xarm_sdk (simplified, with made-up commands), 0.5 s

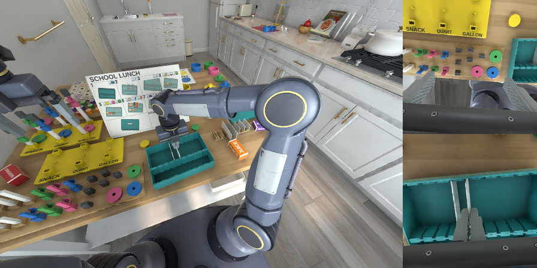R 410 -30 74, 2 0 -100, 9 -100 0, 2. L 401 274 297, 0 0 -100, 0 -100 0, 110. Base. Head -19 49. Camera 46 -24 543, 62 -21 -75, -32 -95 0
right.set_servo_cartesian([409.6, -29.8, 73.7, 180.0, -1.3, 5.0])
right.set_gripper_position(14)
left.set_servo_cartesian([401.0, 273.7, 297.3, 180.0, 0.1, 0.0])
left.set_gripper_position(850)
base.move(0.0, 0.0, 0.0)
head.move(-18.5, 48.7)

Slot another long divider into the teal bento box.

right.set_servo_cartesian([409.9, -30.0, 42.1, 179.7, 0.1, 5.0])
right.set_gripper_position(7)
left.set_servo_cartesian([401.2, 273.9, 297.2, 180.0, 0.1, 0.0])
base.move(0.1, -0.1, 0.0)
